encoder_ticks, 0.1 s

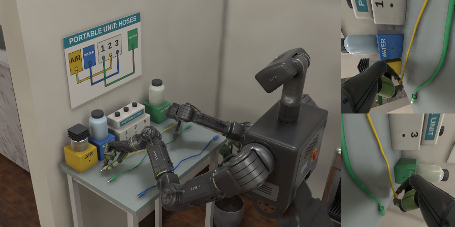R joints 40 13 -32 82 -24 -85 2, 620 -277 887, 7 -76 -65, 100 7 2, 0, tips 14 36 124, 16 59 126, 6 45 63, -10 41 57, -22 41 51. L joints 44 5 -37 74 -26 -83 3, 642 194 886, 14 75 -64, -99 16 -2, 0, tips 14 -36 124, 16 -59 126, 6 -45 64, -10 -41 57, -21 -41 52. Torso joints 408. Base. Camera -345 1144 1935, 50 -70 -51, -81 -59 1
2505,2199,1680,2982,1777,1079,2068,0,14,36,124,16,59,126,6,45,63,-10,41,57,-22,41,51,2552,2104,1622,2892,1753,1099,2088,0,14,-36,124,16,-59,126,6,-45,64,-10,-41,57,-21,-41,52,408,0,0,2048

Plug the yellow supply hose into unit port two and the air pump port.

2484,2228,1677,3091,1853,1093,1977,0,17,51,119,18,43,120,6,45,63,-10,42,56,-21,42,51,2530,2184,1617,3028,1863,1124,1987,0,17,-52,119,19,-41,120,6,-45,63,-10,-42,56,-21,-41,51,408,0,0,2048
